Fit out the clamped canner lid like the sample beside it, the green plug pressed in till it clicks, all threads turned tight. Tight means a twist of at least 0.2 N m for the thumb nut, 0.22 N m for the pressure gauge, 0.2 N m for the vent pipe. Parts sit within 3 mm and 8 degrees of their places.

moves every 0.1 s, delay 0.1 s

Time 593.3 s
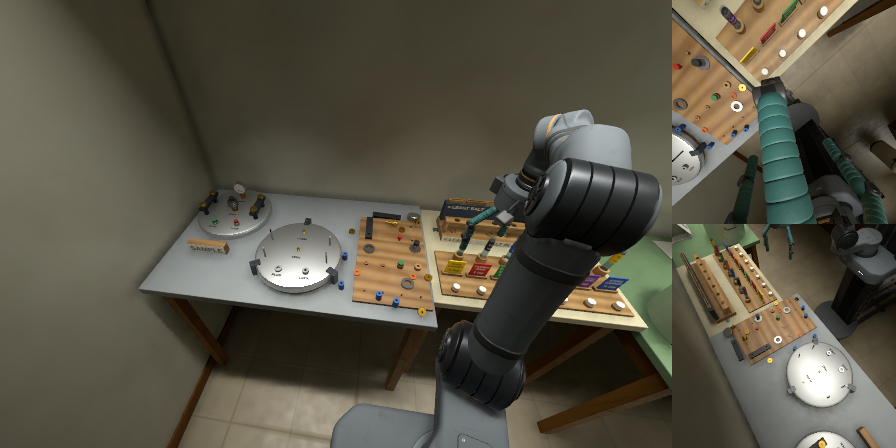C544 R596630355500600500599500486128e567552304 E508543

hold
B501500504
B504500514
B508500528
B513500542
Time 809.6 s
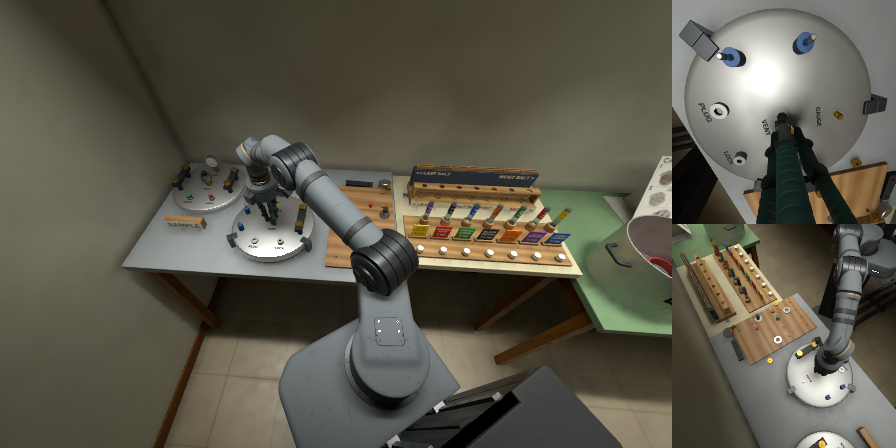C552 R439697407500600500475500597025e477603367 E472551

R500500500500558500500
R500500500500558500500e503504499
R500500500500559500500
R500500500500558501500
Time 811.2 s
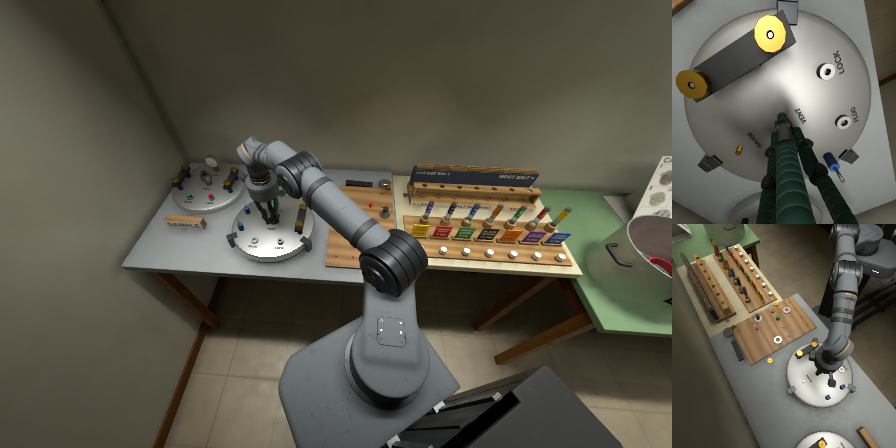C552 R439697407499600500494500400025e479608366 E472551

R500500500500558500500e501507500
R500500500500558500500
R500500500500546500500
R500500500500523500500
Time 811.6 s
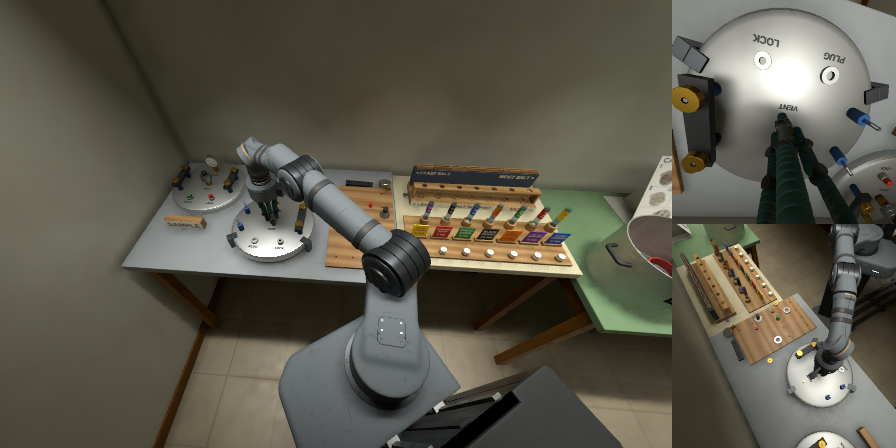C552 R439697407500600500429500430025e479610366 E472551

hold
hold
R500500500499500500510
R500500500499500500508
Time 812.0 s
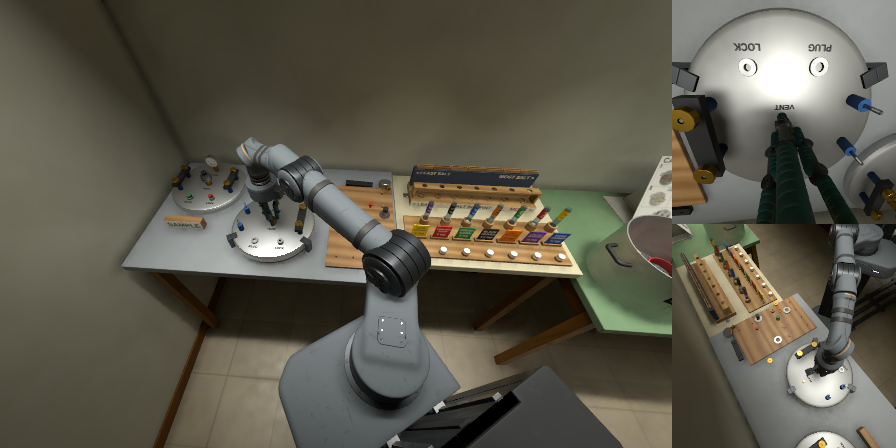C552 R439697408500600500421500439025e479611366 E472551

hold
hold
R500500499500496500500
R500500499500478500500
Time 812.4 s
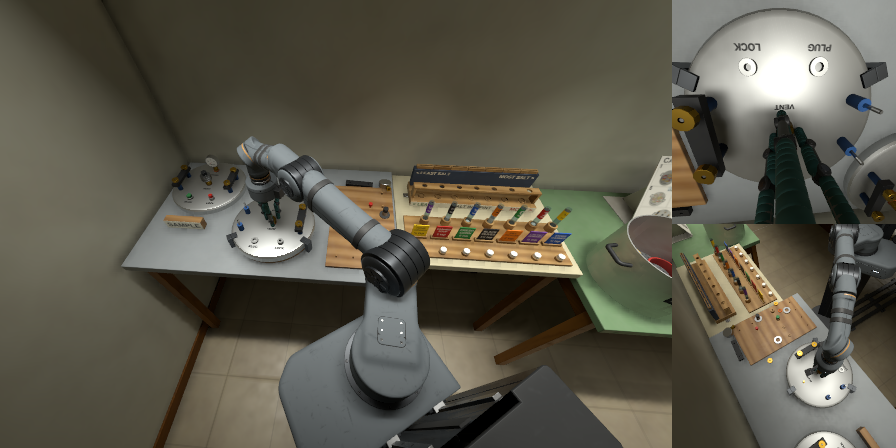C552 R439697408500600500421499438033e479611366 E472551

R500500500500458500500
R500500500500448500500
R500500500501447500500e499498500
R500500501501446500500
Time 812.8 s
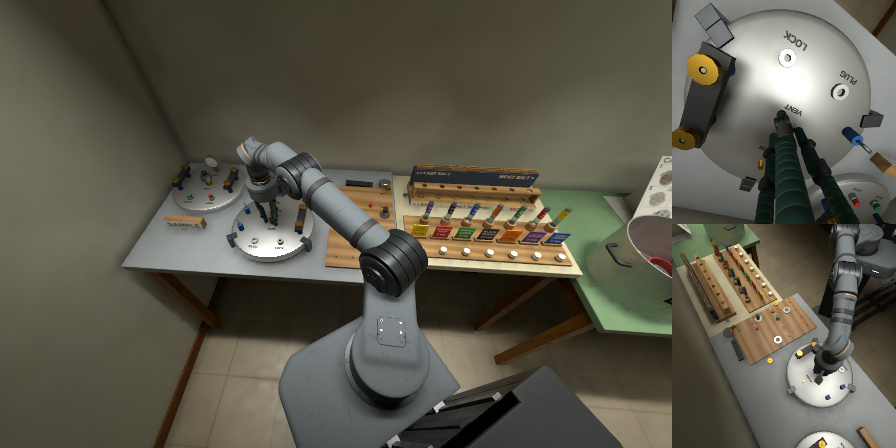C552 R439697407500600500480500402033e479609366 E472551

R501500500500446500500
R500500500500446500500
R499500500500446500500
R499499500500446500500
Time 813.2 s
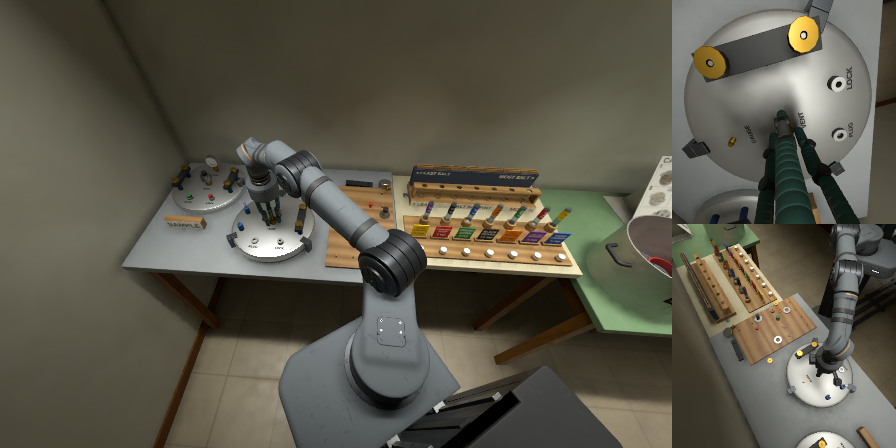C552 R439697407500600500557500418033e478607366 E472551

R500499500500447500500
R500500500500446500500e500499500
R501500500500446500500
R501500500500446500500
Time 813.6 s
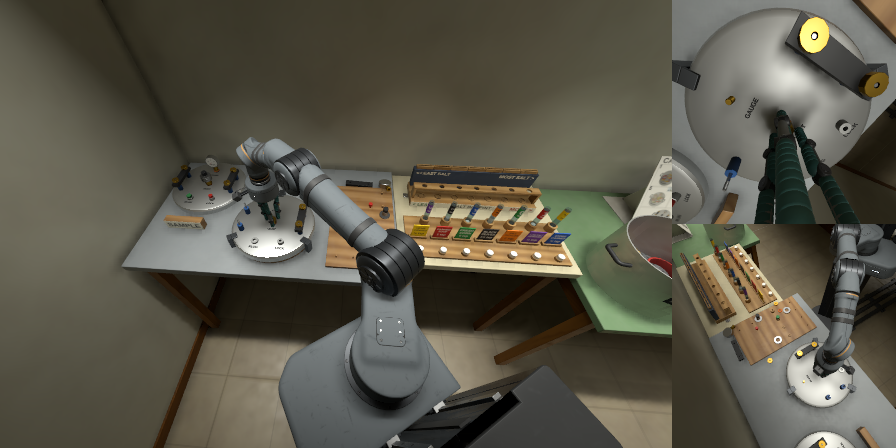C552 R439697407500600500599500483033e478606366 E472551

R500500500500446500500
R499500500500447500500
R500500500500450500482
R500500500500469500500
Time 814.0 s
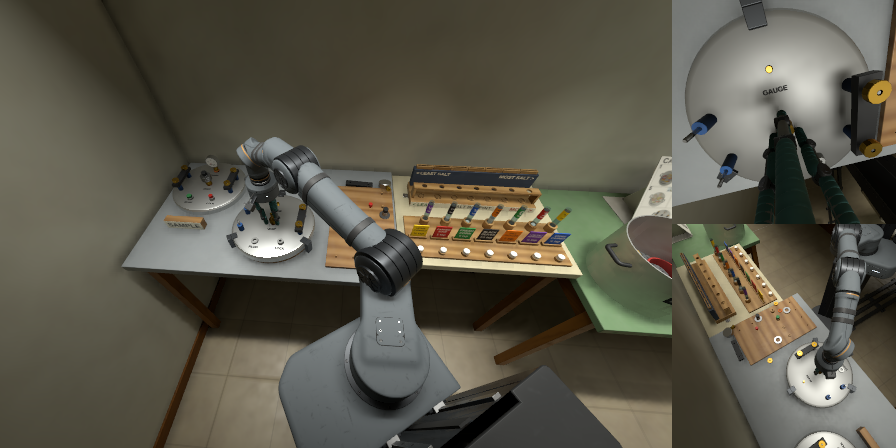C552 R439697407500600500582500557033e477604367 E472551

R500500500500489500500
hold
hold
R500500500500500500500
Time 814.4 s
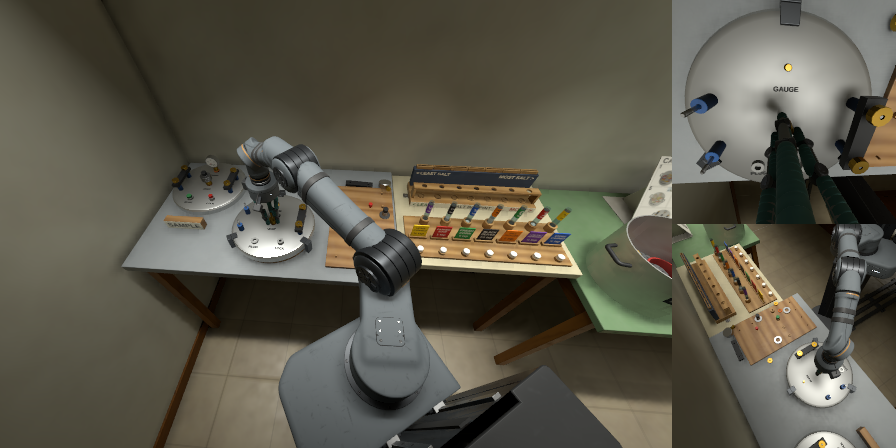C552 R439697407500600500576500565026e477604367 E472551

hold
hold
R500500500500504500500e501504500
R500500500500524500500e501504500
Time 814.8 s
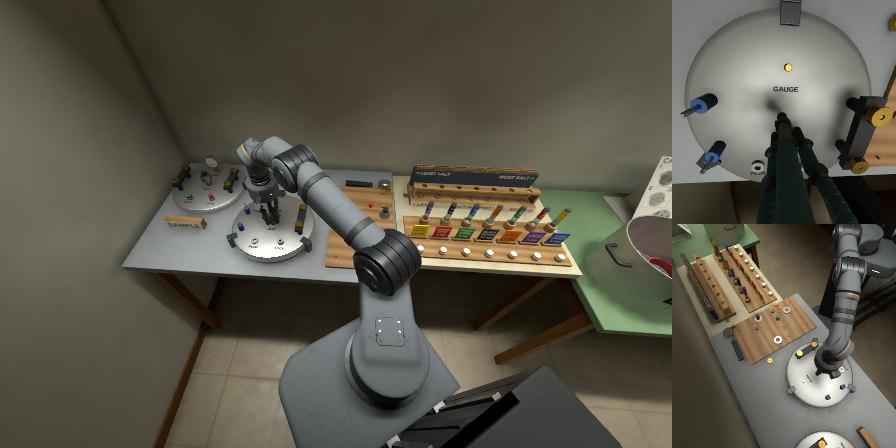C552 R439697407500600500577500563025e477604367 E472551

R500500500500545500500
R500500500500555500500
R500500500500557500500e501504500
R500500500500557500500
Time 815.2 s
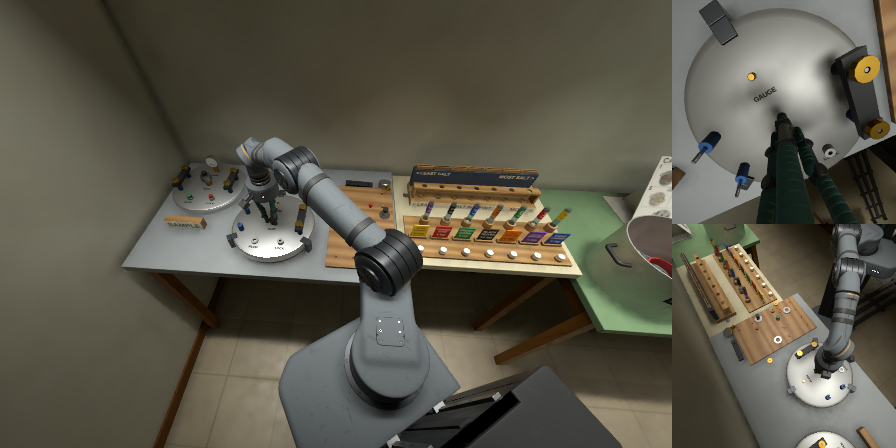C552 R439697407500600500600500495025e478605366 E472551

R500500500500557500500
R500500500500558500500e501504500
R500500500500556500500
R500500500500547500500
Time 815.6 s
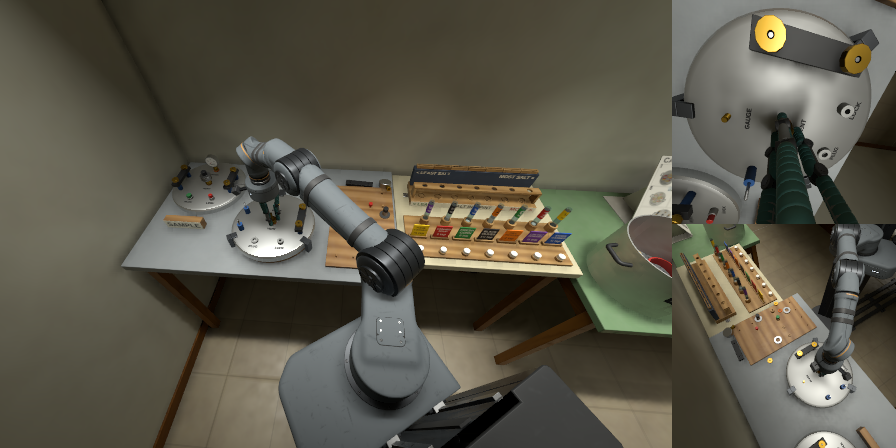C552 R439696407500600500563500422025e478606366 E472551

R500500500500538500500
R500500500500533500500e501504500
R500500500500533500500
R500500500500533500500
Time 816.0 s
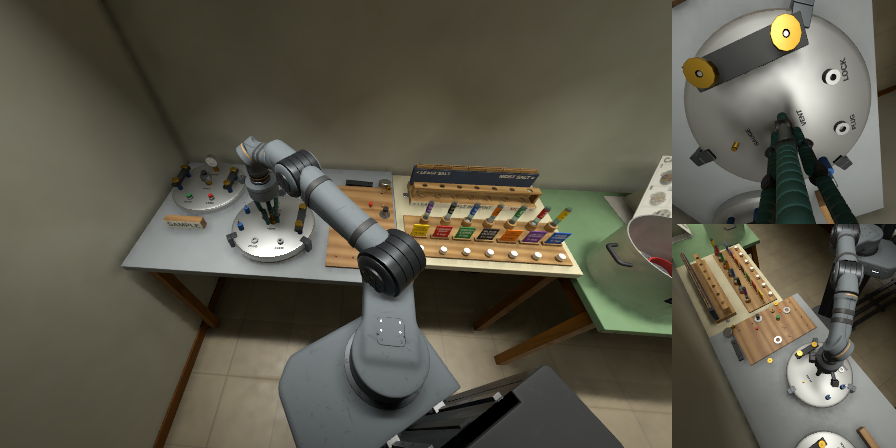C552 R439696407500600500515500401025e478607366 E472551

R500500500500533500500
R500500500500534500500
R500500500500532499500e500505499
R500500500500522499500
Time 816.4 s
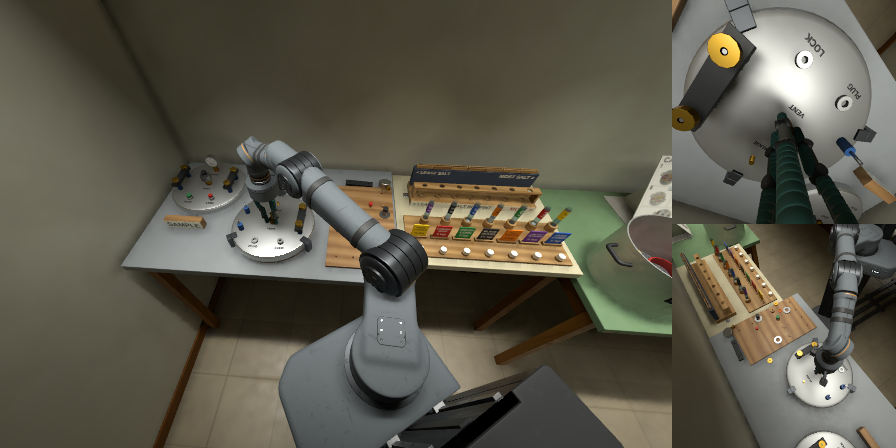C552 R439696408499600500476500403025e479608366 E472551

hold
hold
hold
R500500500499501501511
